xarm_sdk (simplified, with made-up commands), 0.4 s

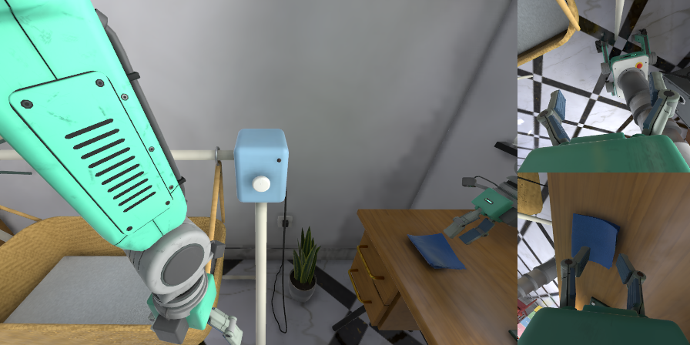R 590 -432 815, -7 41 -91, 15 -90 -42, 45. L 269 140 834, 0 0 -100, 0 -100 0, 116. Base. Head 10 32. Camera 131 11 1244, 84 15 -53, 17 -99 0
right.set_servo_cartesian([590.4, -431.6, 815.1, -155.4, 0.1, 9.5])
right.set_gripper_position(327)
left.set_servo_cartesian([269.2, 140.0, 833.5, -179.9, 0.1, 0.0])
left.set_gripper_position(850)
base.move(0.0, 0.0, 0.0)
head.move(9.8, 31.7)

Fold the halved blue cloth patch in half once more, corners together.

right.set_servo_cartesian([590.2, -389.3, 813.9, -176.6, 0.1, 9.4])
right.set_gripper_position(404)
left.set_servo_cartesian([269.2, 140.6, 833.3, -180.0, 0.1, 0.0])
base.move(-0.1, -0.1, 0.0)
